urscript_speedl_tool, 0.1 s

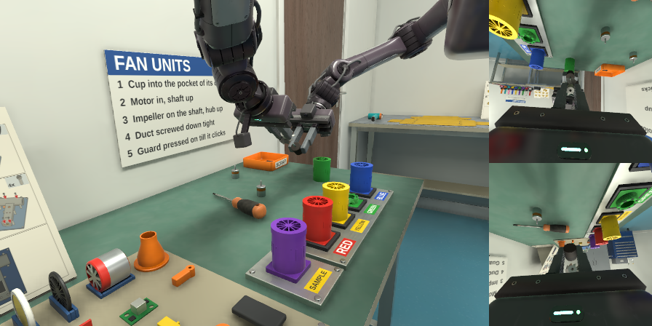R 129 149 707, -47 58 -67, 82 0 -58, 22. L 83 103 642, 47 57 67, -82 0 58, 14. Base. Camera 281, -1 25 97, 100 4 0

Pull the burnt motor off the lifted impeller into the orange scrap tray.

speedl(in_tool([0.034, -0.028, -0.054, -0.03, 0.38, 0.03]), a=5) # right
rq_move(225) # right
speedl(in_tool([0.050, -0.018, -0.064, -0.01, 0.33, 0.00]), a=5) # left
rq_move(239) # left
set_base([0.000, 0.000, 0.00])
